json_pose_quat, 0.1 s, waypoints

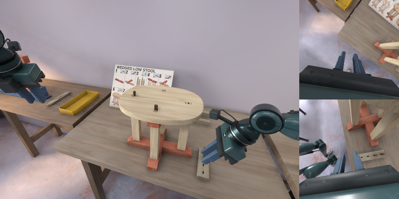R 380 -265 179, 25 43 -87, 86 -51 0, 24. L 575 244 349, 35 -3 -94, -13 -99 -2, 24. Base. Camera 117 -19 580, 84 -19 -51, -22 -98 0
{"right": {"position": [0.380, -0.265, 0.179], "rotation": [0.128, -0.839, -0.479, -0.221], "gripper": 0.024}, "left": {"position": [0.575, 0.244, 0.349], "rotation": [0.002, 0.982, -0.066, 0.179], "gripper": 0.024}, "base": [0.000, 0.000, 0.000]}

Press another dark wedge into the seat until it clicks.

{"right": {"position": [0.421, -0.322, 0.119], "rotation": [0.133, -0.829, -0.498, -0.218], "gripper": 0.025}, "left": {"position": [0.575, 0.243, 0.349], "rotation": [0.001, 0.982, -0.065, 0.175]}}
